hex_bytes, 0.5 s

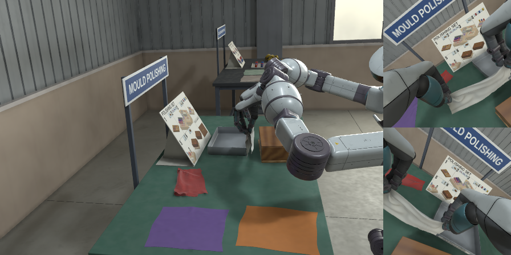R 250 534 1728, 0 100 1, -98 0 22, 0, tips 21 48 154, 32 62 155, 6 61 155. L 206 531 1543, 0 100 0, 97 0 -22, 0, tips 20 -47 154, 25 -64 155, 6 -61 153. Base. Camera 733, -2 31 95, 100 6 0

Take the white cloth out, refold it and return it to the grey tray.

4BC7FE814800800800FFF800800800800800800800800800B467F8812800800800FEC800800800800800800800800800800800800
